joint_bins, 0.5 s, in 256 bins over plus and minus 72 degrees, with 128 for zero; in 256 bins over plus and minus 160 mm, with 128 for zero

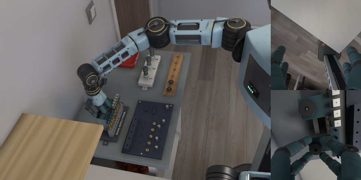R joints 88 41 -103 53 -82 77 56, 593 -365 109, 0 0 -100, -70 71 0, 14, tips 19 -15 131, 19 15 131, -19 15 131, -19 -15 131. L joints 151 46 -147 109 -56 75 -52, 442 260 285, 0 0 -100, 0 -100 0, 112, tips 19 66 131, 19 -66 131, -19 -66 131, -19 66 131. Torso joints 778. Base. Camera 628 460 1072, -16 -66 -73, -93 35 -11

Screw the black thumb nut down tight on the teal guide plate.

128 127 127 127 129 128 22 31 128 128 128 128 128 128 128 128 128 128 128 128 128 128 128 128 128 128 128 255 128 128 128 128 128 128 128 128 128 128 128 128 129 128 128 128
